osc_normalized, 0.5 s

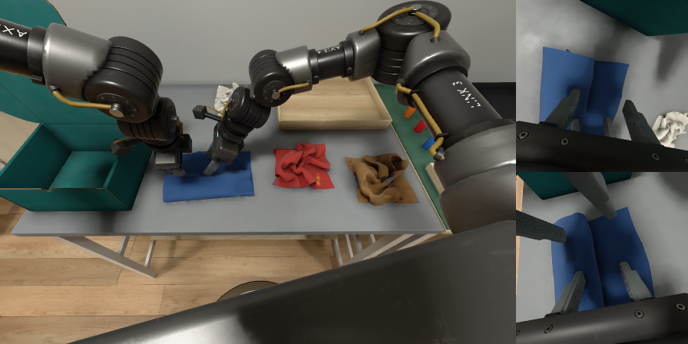R 506 25 44, 7 55 -83, 99 -17 -3, 55. L 506 94 80, 35 1 -94, 93 -15 34, 66. Base. Head -14 55. Camera 120 -18 517, 56 -14 -82, -24 -97 0

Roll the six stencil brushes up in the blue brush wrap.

[-0.237, 0.050, -0.015, -0.001, -0.033, -0.001, -0.90, 0.291, -0.049, -0.137, -0.033, 0.000, -0.027, -0.21, 0.000, 0.000, 0.000, 0.000, 0.000]
